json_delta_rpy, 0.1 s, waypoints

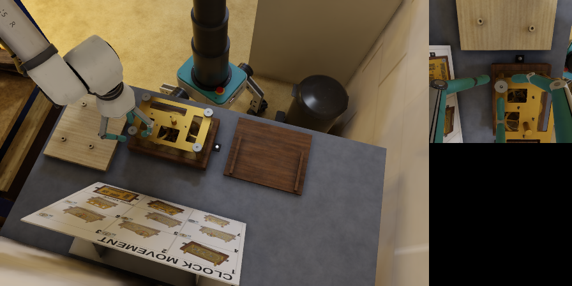R 185 -566 89, 0 0 -100, 14 99 0, 46, tips 0 -29 199, 26 15 200, -26 15 200. Base. Camera 573 -717 872, -23 30 -93, 79 61 0

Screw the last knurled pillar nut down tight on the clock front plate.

{"arm": {"position": {"x": 0.0, "y": 0.0, "z": 12.0}, "rotation": {"roll": 0.2, "pitch": 0.0, "yaw": 0.4}, "grip": 0.27, "thumb": {"thumb_x": 0.0, "thumb_y": -1.5, "thumb_z": 0.3}, "index": {"index_x": 0.5, "index_y": 0.6, "index_z": -0.1}, "middle": {"middle_x": 0.0, "middle_y": 0.1, "middle_z": 0.1}}, "base": {"forward": 0.0, "left": 0.5, "turn_left": 0.0}}
